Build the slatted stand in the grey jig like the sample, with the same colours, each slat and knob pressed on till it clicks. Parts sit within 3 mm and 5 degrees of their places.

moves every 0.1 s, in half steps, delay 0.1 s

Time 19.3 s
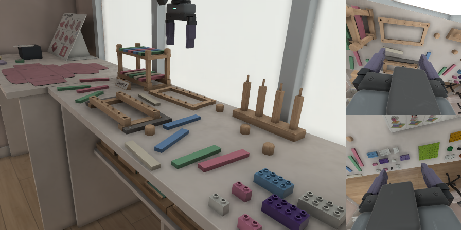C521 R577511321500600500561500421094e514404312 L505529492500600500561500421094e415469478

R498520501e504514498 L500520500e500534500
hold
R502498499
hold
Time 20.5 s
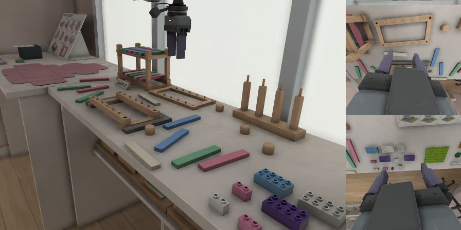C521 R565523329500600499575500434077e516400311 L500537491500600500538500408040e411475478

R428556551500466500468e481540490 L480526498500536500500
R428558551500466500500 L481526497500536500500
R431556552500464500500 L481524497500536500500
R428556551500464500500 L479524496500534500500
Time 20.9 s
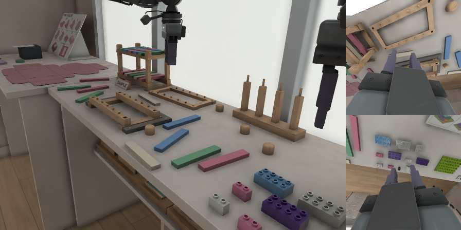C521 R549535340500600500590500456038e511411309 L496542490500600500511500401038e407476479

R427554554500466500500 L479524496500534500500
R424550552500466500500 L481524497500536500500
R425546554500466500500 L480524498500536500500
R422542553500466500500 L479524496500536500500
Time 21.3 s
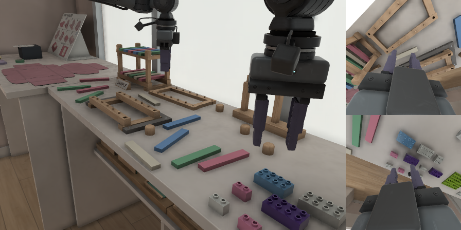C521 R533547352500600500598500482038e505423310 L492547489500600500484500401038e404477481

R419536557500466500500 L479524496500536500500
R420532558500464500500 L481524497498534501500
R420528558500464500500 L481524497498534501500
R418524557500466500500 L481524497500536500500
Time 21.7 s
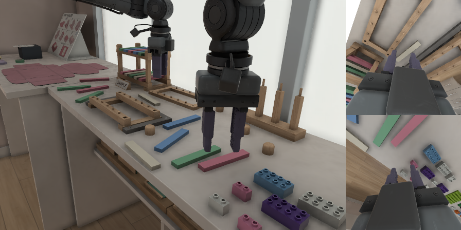C521 R515555365500600500600500509038e499434312 L487553488500600500458500409038e401477484

R416522558500466500500 L480524498500536500500
R416522558501466502500 L480524498500536500500
R416522560503466501500 L480524498500536500500
R418522559500466500500 L481524497500534500500
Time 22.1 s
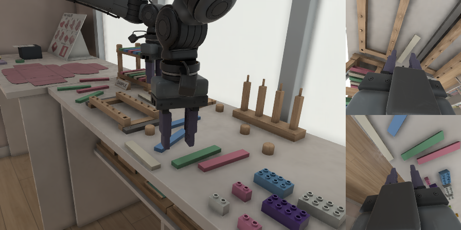C521 R497560378500600500594500535038e493444316 L482558488500600500434500425038e399476489

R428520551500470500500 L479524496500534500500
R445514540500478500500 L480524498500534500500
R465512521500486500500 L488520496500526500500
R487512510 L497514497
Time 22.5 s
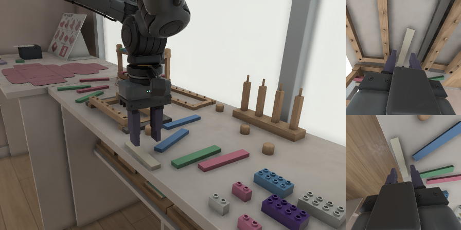C521 R482564388500600500585500553038e489452321 L478564487500600500417500444038e398476493

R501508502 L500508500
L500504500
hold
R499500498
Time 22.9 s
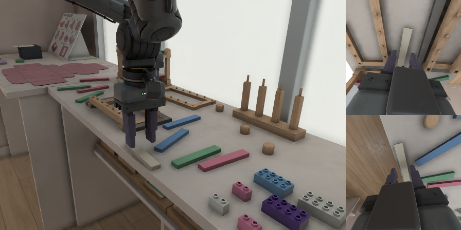C521 R482565389500600500584500554038e489452321 L478565487500600500416500446038e399475494

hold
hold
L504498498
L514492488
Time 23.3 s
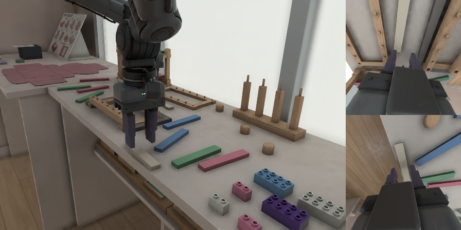C521 R481565388500600500584500554038e489452321 L478565487500600500416500446038e399475494

L526488479
L529494475
L524500479500502500500
L511508489
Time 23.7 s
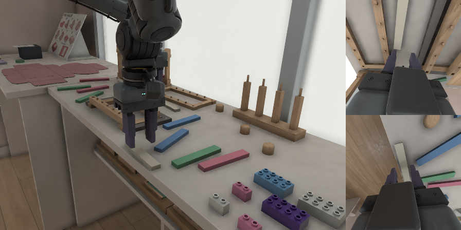C521 R482565388500600500584500554038e489452321 L483564482500600500416500446038e404475491

L503510497
hold
hold
hold
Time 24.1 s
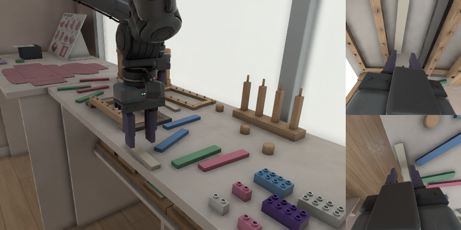C521 R481565388500600500584500554038e489452321 L484565482500600500415500447038e405475491

L523494482
L544488465500498500500
L552492459
L541500468500498500500
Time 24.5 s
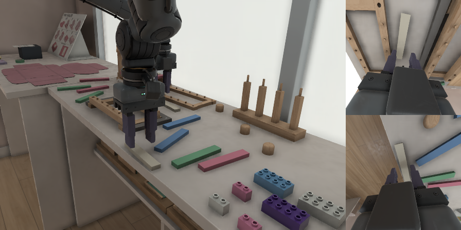C521 R482565388500600500584500554038e489452321 L492564476500600500416500446038e412473488

L521506483
L507510495
hold
hold
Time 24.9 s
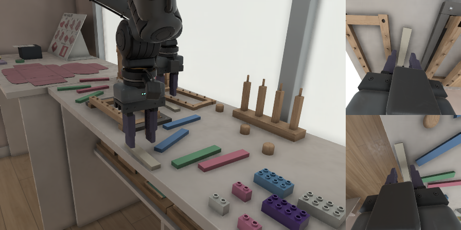C521 R481565389500600500584500554038e489452321 L494565474500600500416500445038e416472487

hold
hold
L501524497
L503544497
L504540498
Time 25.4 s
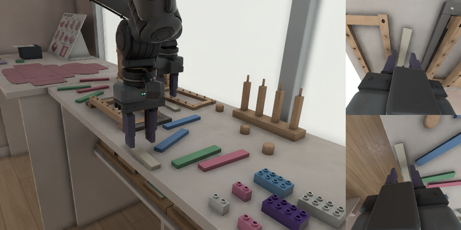C521 R481565389500600500584500554038e489452321 L494569473500600500416500445038e419471486

L502526499
L500512500
hold
hold
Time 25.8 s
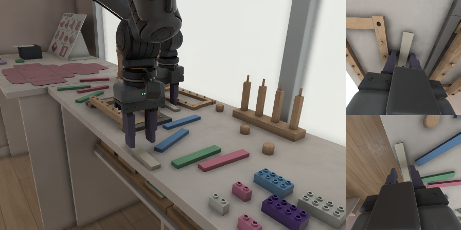C521 R481565388500600500584500554038e489452321 L495574473500600500416500445038e422470485

L500500500500500500462
hold
L500500500
hold
hold
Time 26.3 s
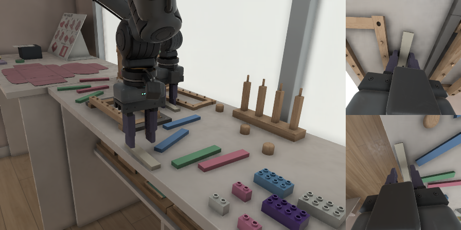C521 R481565388500600500584500554038e489452321 L495574473500600500416500445021e422470485

hold
L500496500
L497476497
L493456494
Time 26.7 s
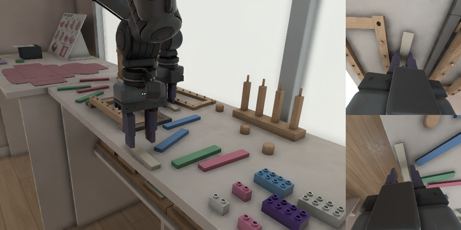C521 R482565388500600500584500554038e489452321 L495571473500600500416500445021e420471486

L487454490500494500500
L486464486500488500500
L486476486500478500500
L487484488500470500500
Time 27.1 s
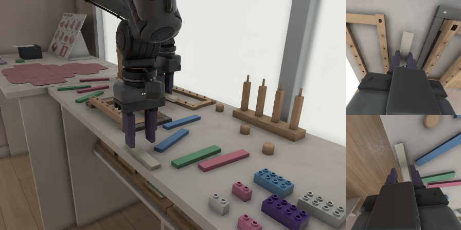C521 R482565388500600500584500554038e489452321 L491563470500600500424500435021e412474485

L485490489500466500500
L483492485500466500500
L482494483500466500500
L482496483500466500500
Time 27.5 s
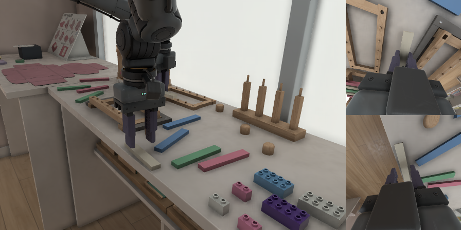C521 R481565388500600500584500554038e489452321 L488561467500600500441500420021e405476481

L482498482500466500500
L479498480500466500500
L479500480500466500500
L479500480500466500500
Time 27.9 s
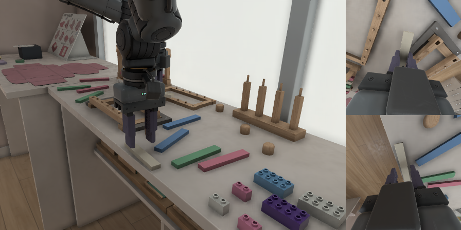C521 R481565388500600500584500554038e489452321 L484561463500600500464500407021e400478478

L479498480500466500500
L479500480500466500500
L479500480500466500500
L479500480500464500500
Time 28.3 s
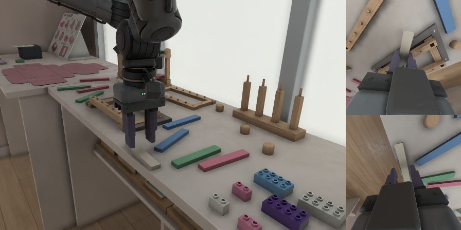C521 R481565388500600500584500554038e489452321 L479560459500600500490500401021e394478475

L477500481500466500500
L479498480500466500500
L479500480500466500500
L479500480500466500500
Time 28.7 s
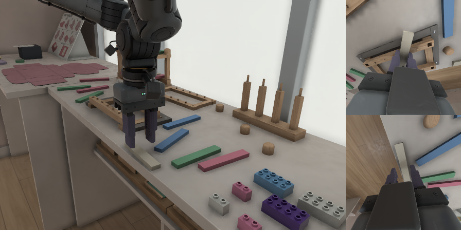C521 R481565388500600500584500554038e489452321 L474560454500600500517500401021e390479473

L477498481500466500500
L479498480500466500500
L479500480500466500500
L479500480500466500500
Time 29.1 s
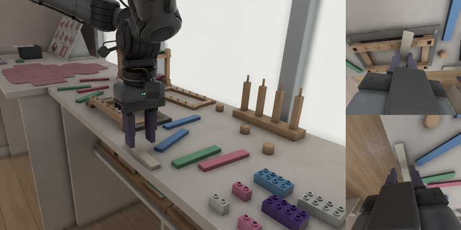C521 R482565388500600500584500554038e489452321 L469560450500600500542500409021e385479471

L479500480500466500500
L480500482500468500500
L487508490500480500500
L497514497
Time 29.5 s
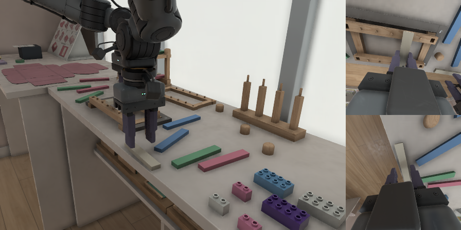C521 R481565388500600500584500554038e489452321 L465561447500600500561500420021e382479469

L502510499
L500504500
hold
hold
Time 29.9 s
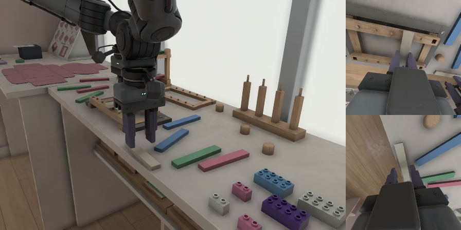C521 R481565388500600500584500554038e489452321 L465562447500600500561500421021e383479468

hold
L503504501
L505508502
L505508502
L503508501
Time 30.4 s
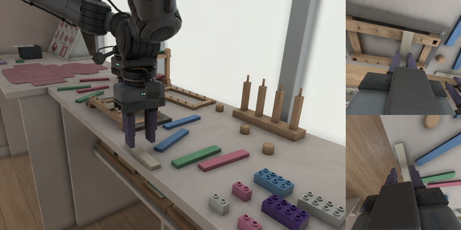C521 R481565388500600500584500554038e489452321 L466563447500600500561500421021e384479468

L500510500
L498514501
L500514500
L500516500
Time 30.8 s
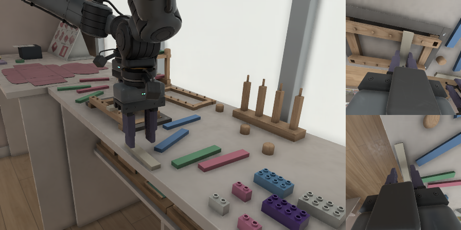C521 R481565389500600500584500554038e489452321 L466565447500600500561500421021e384479467

L500516500
hold
hold
Re485504495
Re457510490
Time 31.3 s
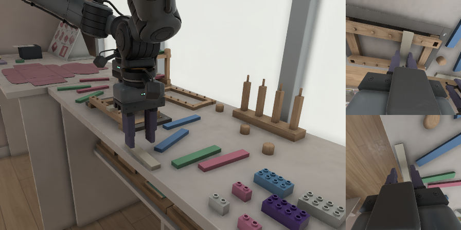C521 R481565389500600500584500554038e488453321 L466565447500600500561500421021e384479467

Re436514487
R500500500e429514490
Re426514493
Re423512497
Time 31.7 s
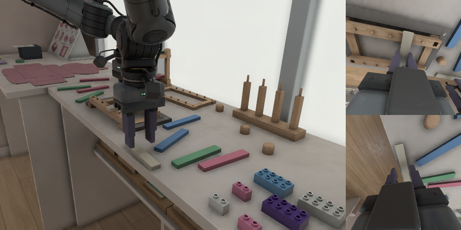C521 R481565389499600500584500554038e473456319 L466565447500600500561500421021e384479467

Re421512502
Re419512507
R502498499e419512514
Re421510519
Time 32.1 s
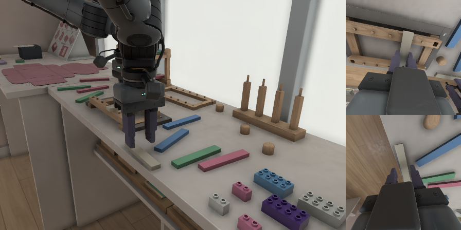C521 R481565389499600500584501554038e455459321 L466565447500600500561500421021e384479467

Re424508525
Re433506525
hold
R503500497499500498500e491500504
